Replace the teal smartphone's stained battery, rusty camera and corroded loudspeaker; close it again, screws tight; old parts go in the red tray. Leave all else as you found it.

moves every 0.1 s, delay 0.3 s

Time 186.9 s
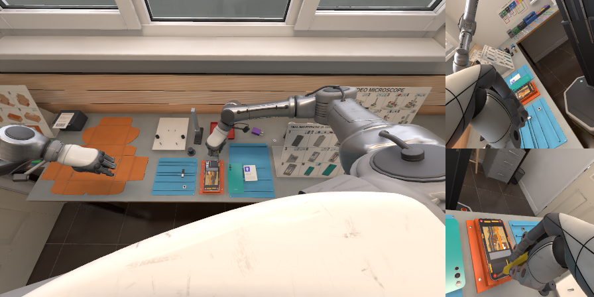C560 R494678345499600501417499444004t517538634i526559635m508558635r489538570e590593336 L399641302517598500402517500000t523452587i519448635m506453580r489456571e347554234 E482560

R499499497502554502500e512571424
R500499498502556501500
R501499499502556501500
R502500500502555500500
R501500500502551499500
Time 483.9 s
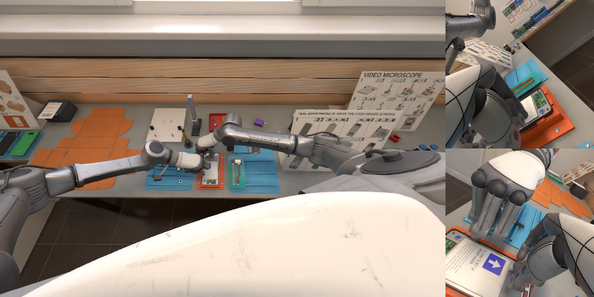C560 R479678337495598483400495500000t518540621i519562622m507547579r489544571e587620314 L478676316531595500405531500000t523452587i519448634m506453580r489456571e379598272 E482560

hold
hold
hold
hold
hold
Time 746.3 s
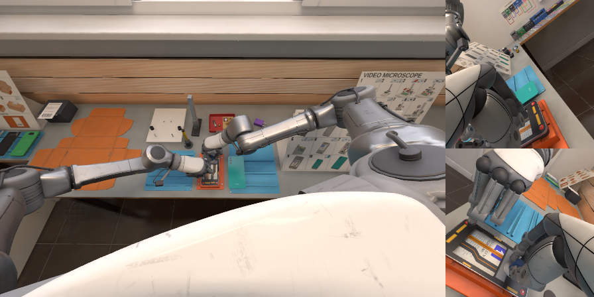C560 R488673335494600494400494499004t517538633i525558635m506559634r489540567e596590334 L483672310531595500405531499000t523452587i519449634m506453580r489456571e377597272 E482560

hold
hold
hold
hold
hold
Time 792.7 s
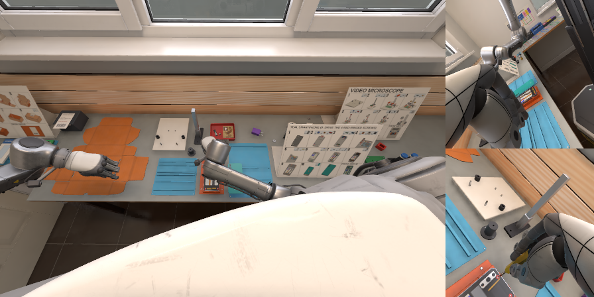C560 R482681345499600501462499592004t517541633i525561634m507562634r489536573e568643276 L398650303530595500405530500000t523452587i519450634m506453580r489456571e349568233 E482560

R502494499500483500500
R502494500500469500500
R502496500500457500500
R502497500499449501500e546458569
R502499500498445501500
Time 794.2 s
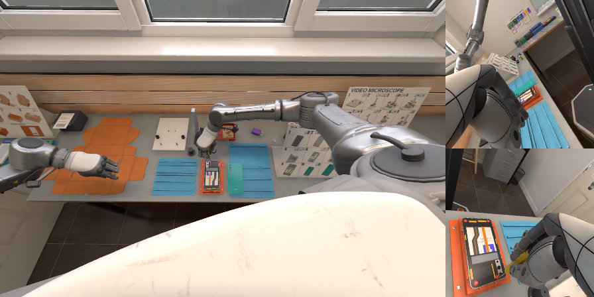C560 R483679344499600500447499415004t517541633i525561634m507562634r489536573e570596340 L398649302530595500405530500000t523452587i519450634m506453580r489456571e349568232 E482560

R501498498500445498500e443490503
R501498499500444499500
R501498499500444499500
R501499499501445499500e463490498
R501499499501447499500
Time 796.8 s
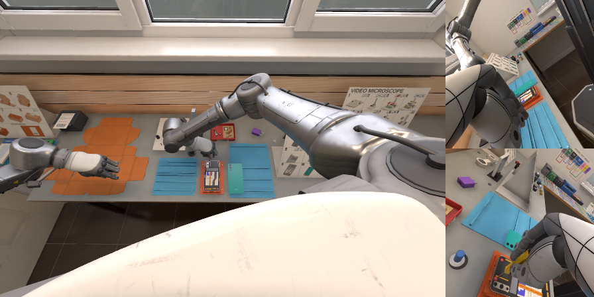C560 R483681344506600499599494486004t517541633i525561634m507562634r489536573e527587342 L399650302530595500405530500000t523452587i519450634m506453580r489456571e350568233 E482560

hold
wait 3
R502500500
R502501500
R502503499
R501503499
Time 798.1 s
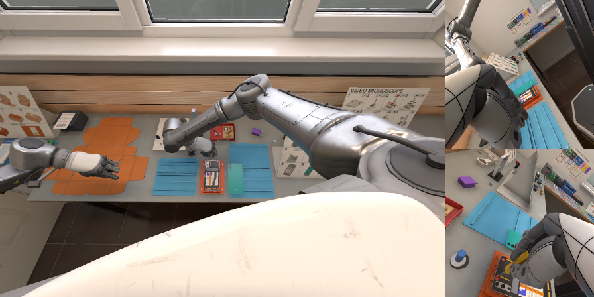C560 R482682345506600499599494486004t517541633i525561634m507562634r489536573e527588342 L399650303530595500405530500000t523452587i519450634m506453580r489456571e350568233 E482560

R502501500500550500500
R503501500500552500500
R503501499500552501500
R503501500500553501500
R502501500500553501500
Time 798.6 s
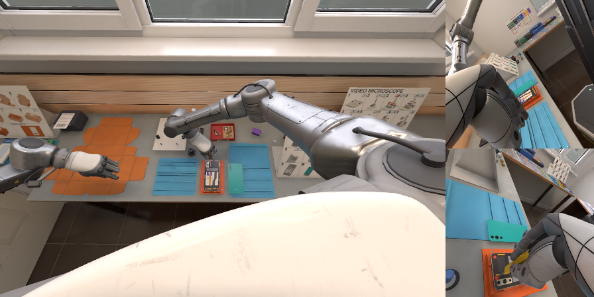C560 R482681345504600496569494428004t517541633i525561634m507562634r489536573e534592341 L399650303530595500405530500000t523452587i519450634m506453580r489456571e350568233 E482560

R502501500500553501500
R503501499500553501500
R503501499500553501500
R503501499501552501500
R503501500501551500500
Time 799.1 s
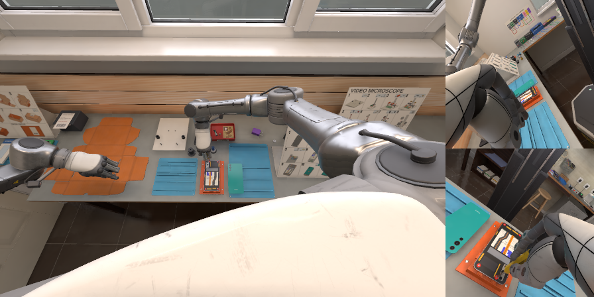C560 R482681344500600495482495402004t517541633i525561634m507562634r489536573e559598340 L399650302530595500405530500000t523452587i519450634m506453580r489456571e349568233 E482560

R502500499501547501500
R502501499501541501500
R501501498501536501500
R501501498501535501500
R501502498501536501500
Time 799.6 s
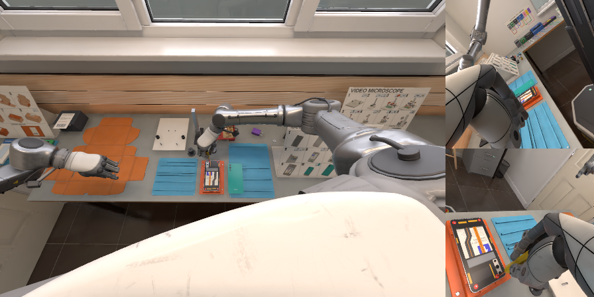C560 R482681345498600498416497445004t517541633i525561634m507562634r489536573e580602334 L398650302530595500405530500000t523452587i519450634m506453580r489456571e349568233 E482560

R501502498501540500500
R501502498501545500500
R501501499501549499500
R501501499501552499500
R501502499501553499500
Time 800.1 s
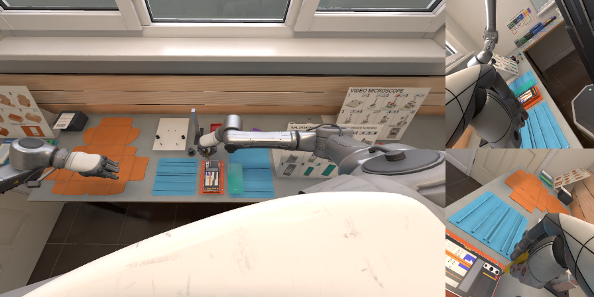C560 R482681345498600500400498508004t517541633i525561634m507562634r489536573e590617316 L398650303530595500405530500000t523452587i519450634m506453580r489456571e349568233 E482560

R502502499501548499500
R502502499501538498500
R501502499501525498500
R501502499501511499500
R502502499
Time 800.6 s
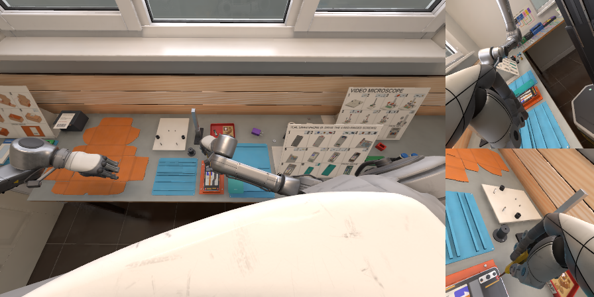C560 R482682345498600500443499582004t517541633i525561634m507562634r489536573e574641281 L398650303530595500405530500000t523452587i519450634m506453580r489456571e349568233 E482560

hold
hold
R501498499
R501497499500499500500
R501495499500493500500
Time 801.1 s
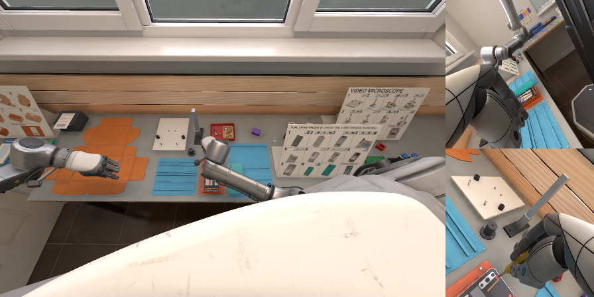C560 R482682345500600501462498593004t517541633i525561634m507562634r489536573e566643274 L398650303530595500405530500000t523452587i519450634m506453580r489456571e349568234 E482560

R502494499500483500500
R502494500500468501500
R502496500500456501500
R502498499500449501500e548460568
R501498499499446502500
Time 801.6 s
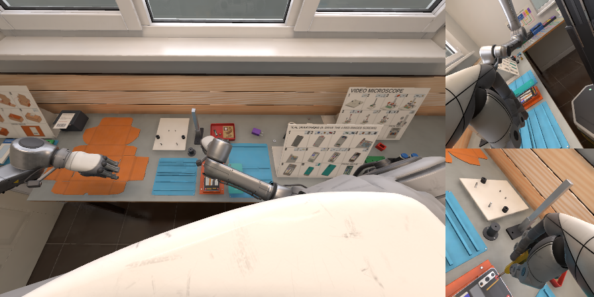C560 R482680345500600501447499585004t517541633i525561634m507562634r489536573e574641281 L399650303530595500405530500000t523452587i519450634m506453580r489456571e350568233 E482560

R501498499498444502500
R502498500498444502500e507432582
R503498501498445501500
R503497501498446501500e471448558
R502496500498445501500
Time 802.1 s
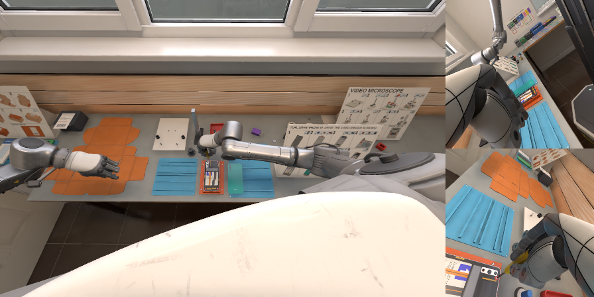C560 R482680344499600501400498507004t517541633i525561634m507562634r489536573e589614319 L398650303530595500405530500000t523452587i519450634m506453580r489456571e349568233 E482560

R500496498498444501500
R499496499498444500500
R500497498498444500500
R500497498499444499500
R500498498500445499500
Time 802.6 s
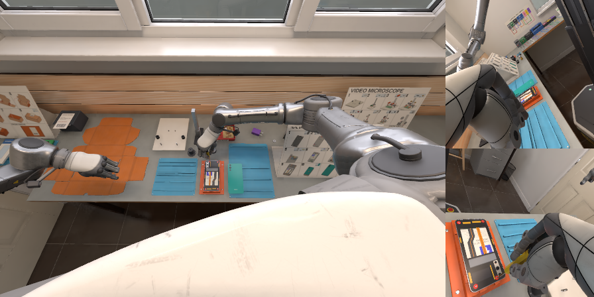C560 R483680344497600499439498420004t517541633i525561634m507562634r489536573e569597339 L398650302530595500405530500000t523452587i519450634m506453580r489456571e349568233 E482560

R500498499500447499500e442489504
R501498499500450498500
R501498499500461498500
R501499498500475499500
R501499499501488499500
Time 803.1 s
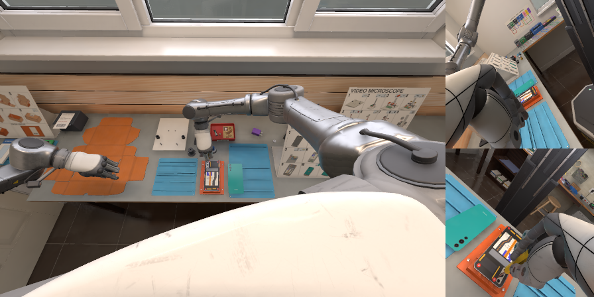C560 R483680343499600497532497405004t517541633i525561634m507562634r489536573e543593342 L399650302530595500405530500000t523452587i519450634m506453580r489456571e350568233 E482560

hold
hold
hold
R500499501499500499500
R500499503499500498500
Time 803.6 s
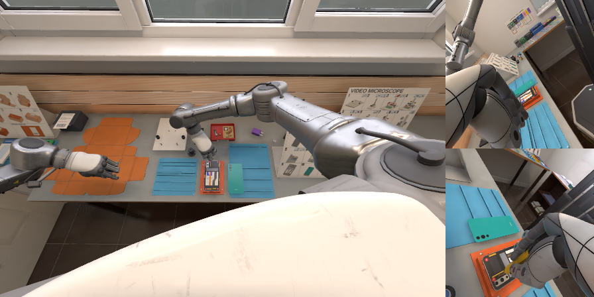C560 R483679343502600497560497420004t517541633i525561634m507562634r489536573e538592342 L399650302530595500405530500000t523452587i519450634m506453580r489456571e350568233 E482560

R500500502
R501502500
R502503499
R502503499
hold
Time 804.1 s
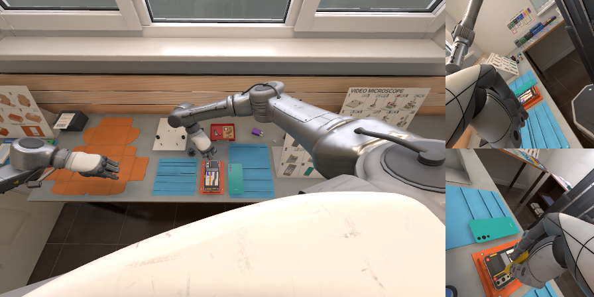C560 R482680344504600496559495420004t517541633i525561634m507562634r489536573e536592341 L399650302530595500405530500000t523452587i519450634m506453580r489456571e350568233 E482560

hold
hold
hold
R501500500
R502501500
R502502499
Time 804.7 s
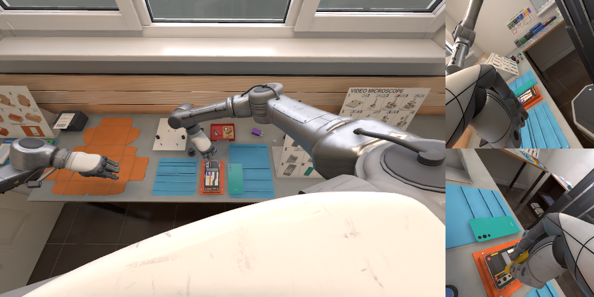C560 R483681344504600496560495420004t517541633i525561634m507562634r489536573e535593341 L399650302530595500405530500000t523452587i519450634m506453580r489456571e350568233 E482560

hold
R501500499
R501500500500505500500
R501500500500515500500
R502500499500528501500
R503501499500541501500
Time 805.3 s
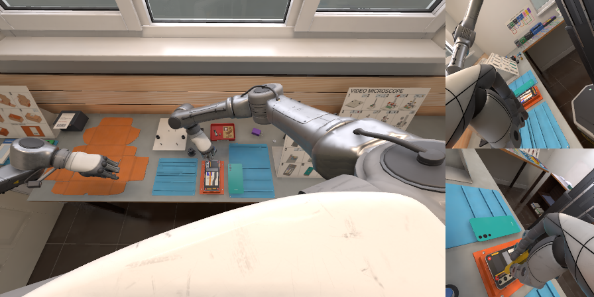C560 R483682344504600496560495420004t517541633i525561634m507562634r489536573e535593341 L399650303530595500405530500000t523452587i519450634m506453580r489456571e350568233 E482560

R503501499500549500500
R503501499500552500500
R503501499500553501500
R503501500500553502500
R503501500500552501500
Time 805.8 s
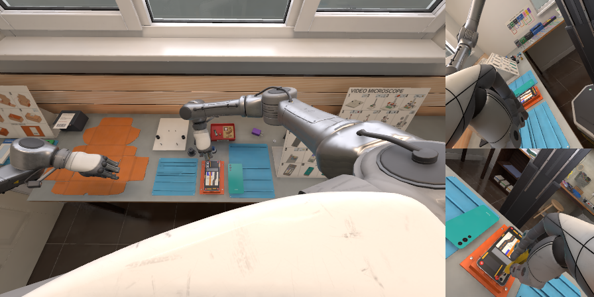C560 R482682344502600495499495400004t517541633i525561634m507562634r489536573e553598341 L399650303530595500405530500000t523452587i519450634m506453580r489456571e350568233 E482560

R503501499501550501500
R502501498501547501500
R502501498501543501500
R502501498501539501500
R501501498501538501500
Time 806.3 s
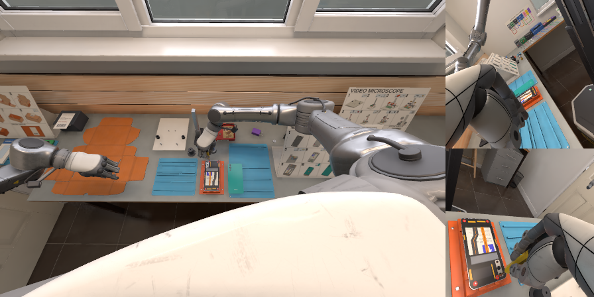C560 R482682345498600497420497440004t517541633i525561634m507562634r489536573e580604332 L398650302530595500405530500000t523452587i519450634m506453580r489456571e349568233 E482560

R501501498501540500500
R501502498501543500500
R501502498501547499500
R501502498501551499500
R501502499501553499500
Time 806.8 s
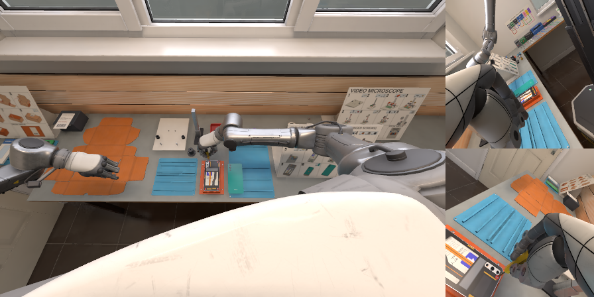C560 R482682344497600499400498508004t517541633i525561634m507562634r489536573e590620312 L398650303530595500405530500000t523452587i519450634m506453580r489456571e349568233 E482560

R501502499501553498500
R501502498501547498500
R502502498501537498500
R502502499501524499500
R502502499501512499500
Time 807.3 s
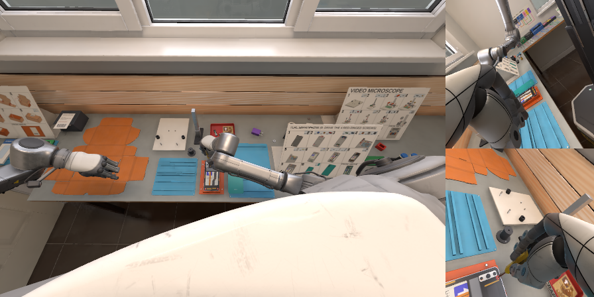C560 R482682345498600500445499583004t517541633i525561634m507562634r489536573e570642277 L398650303530595500405530500000t523452587i519450634m506453580r489456571e349568234 E482560

hold
hold
hold
R501497499e501499506
R501495499e504498510
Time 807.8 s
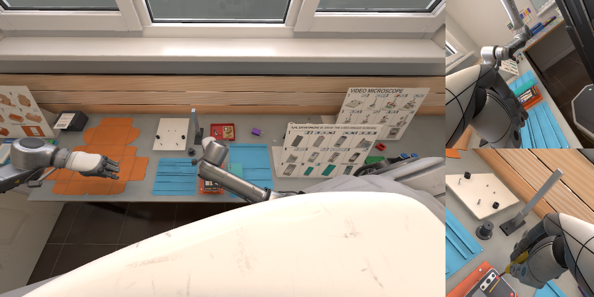C560 R482682345499600501471498596004t517541633i525561634m507562634r489536573e562644271 L398650303530595500405530500000t523452587i519450634m506453580r489456571e349568234 E482560

R502493500e505497512
R502493499e505497512
hold
R501497499
R501498499499500500500
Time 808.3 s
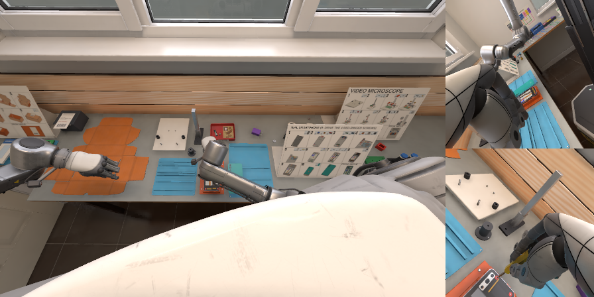C560 R483680345500600502471498596004t517541633i525561634m507562634r489536573e564644273 L398650303530595500405530500000t523452587i519450634m506453580r489456571e350568233 E482560

hold
hold
hold
hold
R501499500501494500500
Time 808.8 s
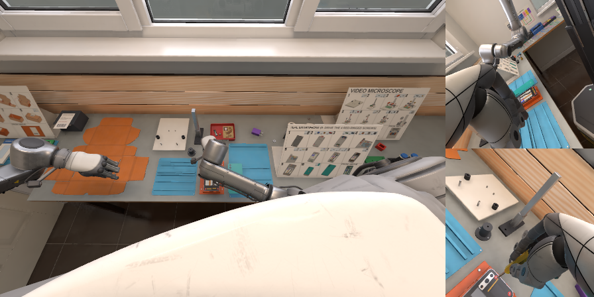C560 R482679344500600501471499596004t517541633i525561634m507562634r489536573e565643275 L398650303530595500405530500000t523452587i519450634m506453580r489456571e349568233 E482560

R501499500501486501500
R501499499500474501500
R502499499500462501500
R502499500500454501500e548470555
R502499500499450502500
R502498499499448502500
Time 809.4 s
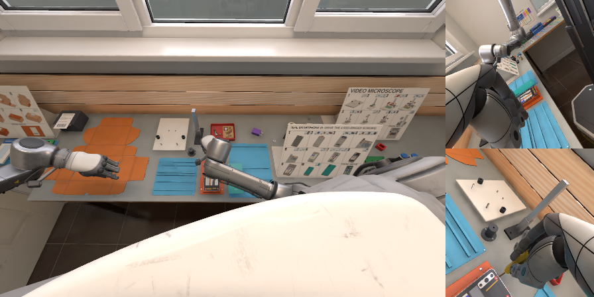C560 R482679345499600501447499585004t517541633i525561634m507562634r489536573e576640284 L398650303530595500405530500000t523452587i519450634m506453580r489456571e350568234 E482560

R501498499499448502500
R502498500498448502500
R502498500498448501500e488433573
R503498501498449501500
R501497500498448501500e459463543
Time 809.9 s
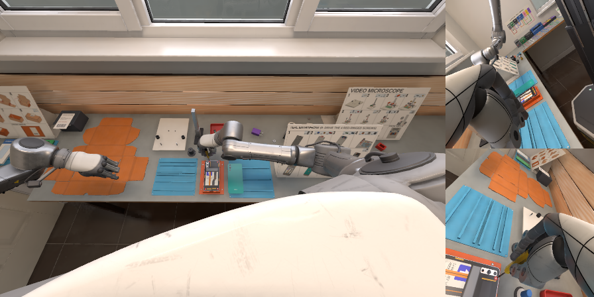C560 R482679344498600501402498519004t517541633i525561634m507562634r489536573e590620312 L398650303530595500405530500000t523452587i519450634m506453580r489456571e349568233 E482560

R500496500498448500500
R499496498498448500500
R500497498498447500500
R500497498498447499500
R500498499499448499500
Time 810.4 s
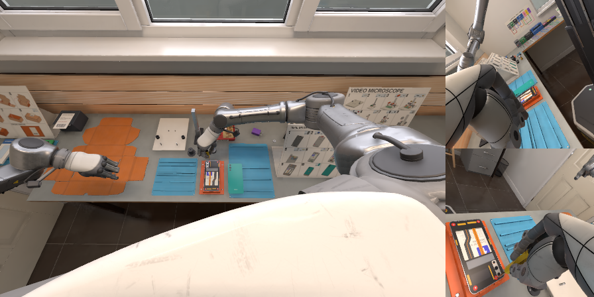C560 R482679344498600498433498426004t517541633i525561634m507562634r489536573e571596340 L398650302530595500405530500000t523452587i519450634m506453580r489456571e349568233 E482560

R500498498500448499500e441491504
R500498498500450499500
R500498498500455498500
R501499499501466498500
R501499499501477499500
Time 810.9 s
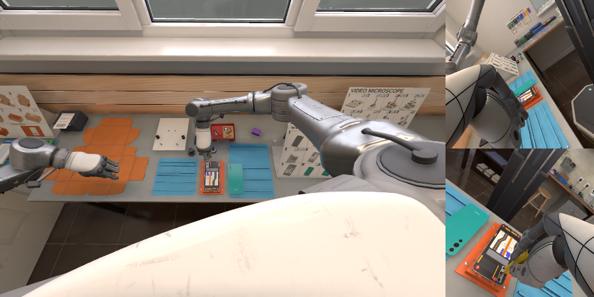C560 R482679343500600497520497402004t517541633i525561634m507562634r489536573e545592343 L398650302530595500405530500000t523452587i519450634m506453580r489456571e350568233 E482560

R501499499500488500500
hold
hold
R501499499501500499500
hold
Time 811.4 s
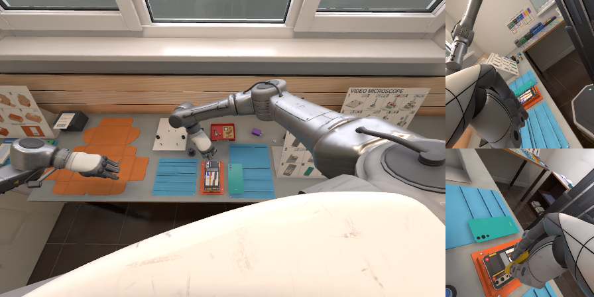C560 R482679344502600497560496420004t517541633i525561634m507562634r489536573e537591342 L399650302530595500405530500000t523452587i519450634m506453580r489456571e350568233 E482560

hold
R502499500499500500500
R502499501
R502501501499500500500
R502503500
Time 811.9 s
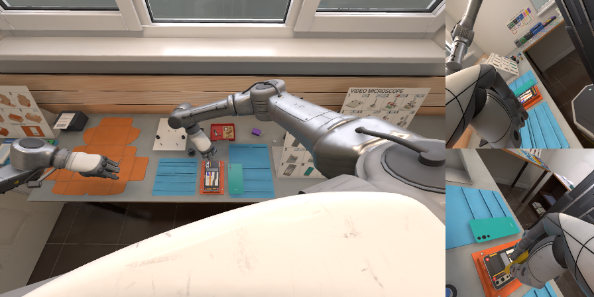C560 R482679344503600498560496420004t517541633i525561634m507562634r489536573e536591342 L399650302530595500405530500000t523452587i519450634m506453580r489456571e350568233 E482560

R502504499
R501503499
R501502499
hold
hold
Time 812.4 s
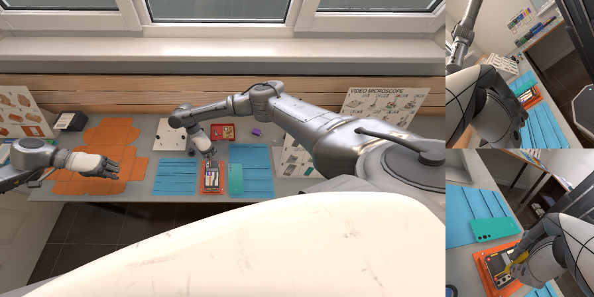C560 R483681344504600496560495421004t517541633i525561634m507562634r489536573e536592341 L399650302530595500405530500000t523452587i519450634m506453580r489456571e350568233 E482560

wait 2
R502500500
hold
R501501500
R501501499
hold
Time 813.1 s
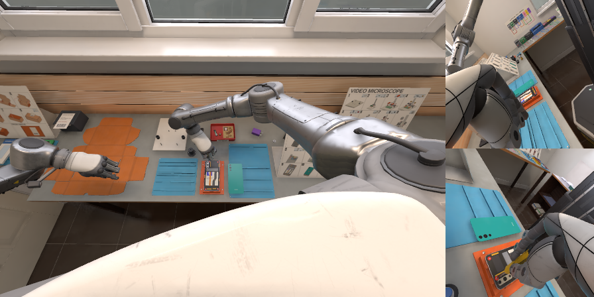C560 R483681344504600496560495421004t517541633i525561634m507562634r489536573e535592341 L399650302530595500405530500000t523452587i519450634m506453580r489456571e350568233 E482560

R502500499500506500500
R501500500500516500500
R502501500500529500500
R502501500500542501500
R503501499500551501500
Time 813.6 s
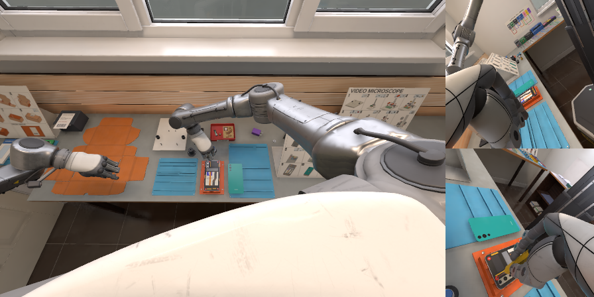C560 R483682344504600496552495415004t517541633i525561634m507562634r489536573e537593341 L399650303530595500405530500000t523452587i519450634m506453580r489456571e350568233 E482560

R503501500500553501500
R503501499500554501500
R502501499500554501500
R502501499501553501500
R503501499501550501500
